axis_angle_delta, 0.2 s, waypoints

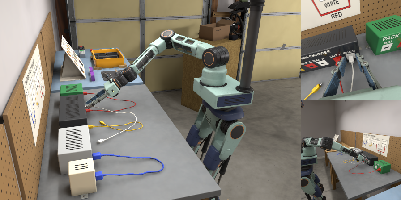R 696 -181 921, 84 0 -55, 0 -100 0, 38. Base. Camera 765 1316 1590, -25 -88 -40, -96 27 0

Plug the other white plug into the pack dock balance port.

position: -0.6 0.1 1.5; rotation: -0.02 0.00 1.00 0.3
base: 0.0 0.0 0.0
